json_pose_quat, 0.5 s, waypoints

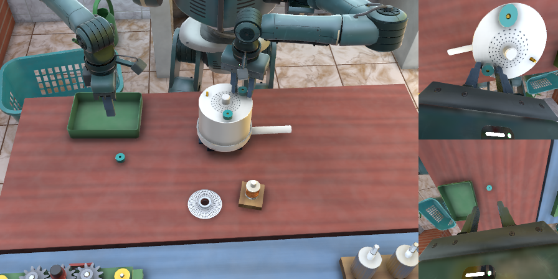R 453 -236 226, -1 0 -100, 98 20 -1, 41. L 317 76 174, 0 0 -100, -26 -96 0, 33. Base. Camera 1194 72 1053, -62 -6 -78, -11 99 1
{"right": {"position": [0.453, -0.236, 0.226], "rotation": [0.002, -0.631, -0.775, 0.003], "gripper": 0.041}, "left": {"position": [0.317, 0.076, 0.174], "rotation": [0.001, 0.991, -0.134, 0.001], "gripper": 0.033}, "base": [0.000, 0.000, 0.000]}

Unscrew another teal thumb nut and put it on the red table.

{"right": {"position": [0.453, -0.236, 0.227], "rotation": [0.002, -0.630, -0.776, 0.004]}, "left": {"position": [0.317, 0.075, 0.174], "rotation": [-0.002, 0.996, -0.088, 0.001], "gripper": 0.018}}
